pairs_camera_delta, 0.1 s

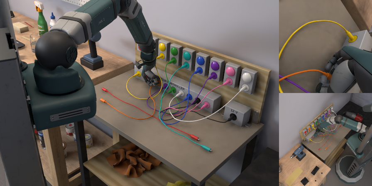R 75 -31 1571, 48 86 20, -40 2 91, 8, tips 17 31 106, 18 63 108, 7 44 74. Base. Camera 1656, -1 -86 -51

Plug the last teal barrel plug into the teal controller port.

position x=-13 y=-20 z=-14 rotation rx=+0.0 ry=-0.1 rz=+0.1 grip=-1 thumb thumb_x=+0 thumb_y=+0 thumb_z=+0 index index_x=+0 index_y=+0 index_z=+0 middle middle_x=+0 middle_y=+0 middle_z=+0 | base forward=+0 left=+0 turn_left=+0.0
